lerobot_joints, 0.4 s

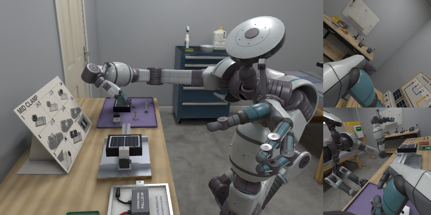R joints 109 55 -63 81 136 -115 -35, 626 -345 111, -70 -2 -72, -3 100 0, 10, tips 24 37 133, 26 80 135, 8 54 93. L joints 81 20 20 136 -14 -105 78, 637 525 364, 97 7 -24, 7 -100 -1, 119, tips 21 14 152, 30 -130 154, 6 -130 154. Torso joints 313. Base. Camera 941 859 612, -36 -85 -39, -93 38 3
{"right_j1.pos": 108.7, "right_j2.pos": 55.3, "right_j3.pos": -63.3, "right_j4.pos": 80.8, "right_j5.pos": 135.6, "right_j6.pos": -115.0, "right_j7.pos": -34.7, "right_grip.pos": 8, "right_thumb_x.pos": 24.0, "right_thumb_y.pos": 37.0, "right_thumb_z.pos": 133.1, "right_index_x.pos": 26.2, "right_index_y.pos": 79.7, "right_index_z.pos": 135.1, "right_middle_x.pos": 8.4, "right_middle_y.pos": 54.2, "right_middle_z.pos": 93.0, "left_j1.pos": 80.6, "left_j2.pos": 19.6, "left_j3.pos": 20.4, "left_j4.pos": 136.3, "left_j5.pos": -14.5, "left_j6.pos": -105.4, "left_j7.pos": 77.7, "left_grip.pos": 100, "left_thumb_x.pos": 21.5, "left_thumb_y.pos": 13.6, "left_thumb_z.pos": 151.9, "left_index_x.pos": 29.9, "left_index_y.pos": -129.6, "left_index_z.pos": 153.6, "left_middle_x.pos": 5.8, "left_middle_y.pos": -130.1, "left_middle_z.pos": 154.5, "t1.pos": 313.3, "forward.pos": 0.0, "left.pos": 0.0, "turn_left.pos": 0.0}

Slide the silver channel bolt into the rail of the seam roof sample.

{"right_j1.pos": 103.4, "right_j2.pos": 57.9, "right_j3.pos": -65.0, "right_j4.pos": 84.6, "right_j5.pos": 133.1, "right_j6.pos": -110.4, "right_j7.pos": -39.2, "right_grip.pos": 8, "right_thumb_x.pos": 23.9, "right_thumb_y.pos": 37.0, "right_thumb_z.pos": 133.1, "right_index_x.pos": 26.1, "right_index_y.pos": 79.7, "right_index_z.pos": 135.0, "right_middle_x.pos": 8.4, "right_middle_y.pos": 53.9, "right_middle_z.pos": 92.9, "left_j1.pos": 80.5, "left_j2.pos": 19.6, "left_j3.pos": 20.5, "left_j4.pos": 136.3, "left_j5.pos": -14.4, "left_j6.pos": -105.3, "left_j7.pos": 77.7, "left_grip.pos": 100, "left_thumb_x.pos": 21.3, "left_thumb_y.pos": 13.5, "left_thumb_z.pos": 151.9, "left_index_x.pos": 29.9, "left_index_y.pos": -129.5, "left_index_z.pos": 153.6, "left_middle_x.pos": 5.8, "left_middle_y.pos": -130.0, "left_middle_z.pos": 154.5, "t1.pos": 313.8, "forward.pos": 0.0, "left.pos": -0.1, "turn_left.pos": 0.0}
